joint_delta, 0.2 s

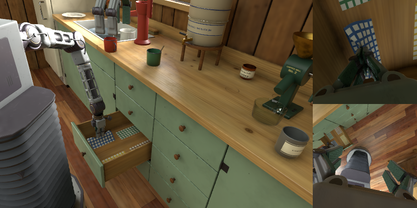R joints 150 7 -123 69 -28 98 -132, 508 12 1223, 0 0 -100, 0 -100 0, 112. L joints 19 76 -88 91 56 -26 82, 226 523 370, 1 0 -100, 71 -70 0, 2. Torso joints 203. Camera 680 -538 1366, -7 84 -54, 99 13 8

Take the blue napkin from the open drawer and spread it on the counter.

R501501500501500500500500 L507562514582496472511503
